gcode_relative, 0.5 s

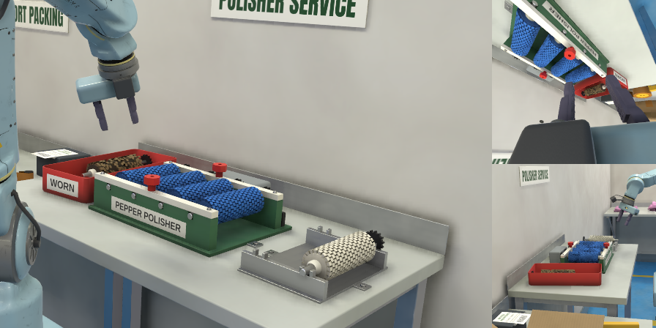R 362 62 224, 39 10 -91, -77 57 -27, 44. Camera -361 -811 404, 75 62 -22, 65 -76 7

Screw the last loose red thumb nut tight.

G91 G1 X-3.8 Y-0.4 Z1.6 A0.5 B-1.1 C0.1 S43.6
